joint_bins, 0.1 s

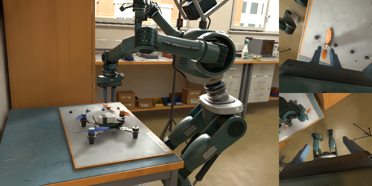R joints 139 32 -98 103 -46 98 -108, 338 -100 1101, 0 0 -100, 0 -100 0, 110. L joints 101 16 -114 87 -78 70 1, 480 41 792, 0 0 -100, 91 42 0, 28. Torso joints 273. Base. Camera 488 1232 1138, -13 -96 -25, -99 12 5

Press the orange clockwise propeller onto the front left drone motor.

128 128 128 128 128 128 128 255 128 128 128 128 128 128 128 65 128 128 128 128
